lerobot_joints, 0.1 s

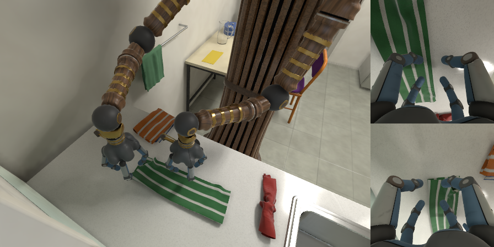R joints 29 52 -75 68 50 -87 -108, 772 -169 1010, -1 0 -100, -79 61 1, 70, tips 0 -45 179, 45 0 179, 0 45 179, -45 0 179. L joints -20 16 -5 87 1 -103 77, 612 8 962, 0 1 -100, -61 -79 0, 70, tips 0 45 178, 45 0 179, 0 -45 179, -44 0 179. Torso joints 636. Camera 936 250 1701, -53 -40 -75, -61 79 0
{"right_j1.pos": 28.7, "right_j2.pos": 51.8, "right_j3.pos": -75.4, "right_j4.pos": 67.6, "right_j5.pos": 49.8, "right_j6.pos": -87.2, "right_j7.pos": -107.6, "right_grip.pos": 36, "right_thumb_x.pos": 0.0, "right_thumb_y.pos": -44.9, "right_thumb_z.pos": 178.9, "right_index_x.pos": 44.8, "right_index_y.pos": -0.2, "right_index_z.pos": 179.0, "right_middle_x.pos": -0.1, "right_middle_y.pos": 44.8, "right_middle_z.pos": 179.1, "right_ring_x.pos": -44.9, "right_ring_y.pos": 0.4, "right_ring_z.pos": 178.7, "left_j1.pos": -20.2, "left_j2.pos": 16.2, "left_j3.pos": -4.7, "left_j4.pos": 86.7, "left_j5.pos": 1.0, "left_j6.pos": -103.0, "left_j7.pos": 77.3, "left_grip.pos": 36, "left_thumb_x.pos": 0.0, "left_thumb_y.pos": 44.9, "left_thumb_z.pos": 178.4, "left_index_x.pos": 44.6, "left_index_y.pos": 0.0, "left_index_z.pos": 178.8, "left_middle_x.pos": 0.2, "left_middle_y.pos": -44.6, "left_middle_z.pos": 178.8, "left_ring_x.pos": -44.5, "left_ring_y.pos": -0.2, "left_ring_z.pos": 178.8, "t1.pos": 636.4}

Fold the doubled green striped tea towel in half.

{"right_j1.pos": 28.3, "right_j2.pos": 52.3, "right_j3.pos": -75.7, "right_j4.pos": 66.7, "right_j5.pos": 50.2, "right_j6.pos": -86.6, "right_j7.pos": -111.4, "right_grip.pos": 36, "right_thumb_x.pos": 0.0, "right_thumb_y.pos": -45.2, "right_thumb_z.pos": 178.9, "right_index_x.pos": 44.9, "right_index_y.pos": -0.2, "right_index_z.pos": 178.9, "right_middle_x.pos": -0.1, "right_middle_y.pos": 44.9, "right_middle_z.pos": 179.1, "right_ring_x.pos": -45.0, "right_ring_y.pos": 0.4, "right_ring_z.pos": 178.6, "left_j1.pos": -20.8, "left_j2.pos": 16.0, "left_j3.pos": -4.2, "left_j4.pos": 85.9, "left_j5.pos": 0.9, "left_j6.pos": -101.7, "left_j7.pos": 81.2, "left_grip.pos": 36, "left_thumb_x.pos": 0.0, "left_thumb_y.pos": 45.0, "left_thumb_z.pos": 178.4, "left_index_x.pos": 44.7, "left_index_y.pos": 0.0, "left_index_z.pos": 178.7, "left_middle_x.pos": 0.2, "left_middle_y.pos": -44.7, "left_middle_z.pos": 178.7, "left_ring_x.pos": -44.4, "left_ring_y.pos": -0.2, "left_ring_z.pos": 178.7, "t1.pos": 636.4}
